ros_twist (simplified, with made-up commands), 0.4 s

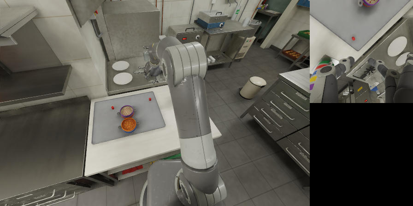R 737 181 1109, 29 16 -94, 49 82 29, 39, tips 0 -32 175, 30 124 157, 0 30 178, -30 125 157. Base. Camera 17 156 1689, 64 -1 -77, -1 -100 0

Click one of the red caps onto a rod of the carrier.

twist: {linear: {x: -0.060, y: 0.218, z: -0.085}, angular: {x: -0.15, y: -0.07, z: 0.51}}
gripper: {position: 0.039}
thumb: {thumb_x: 0.000, thumb_y: 0.000, thumb_z: 0.000}
index: {index_x: 0.000, index_y: 0.000, index_z: 0.000}
middle: {middle_x: 0.000, middle_y: 0.000, middle_z: 0.000}
ring: {ring_x: 0.000, ring_y: 0.000, ring_z: 0.000}
cmd_vel: {linear: {x: 0.000, y: 0.000}, angular: {z: 0.000}}
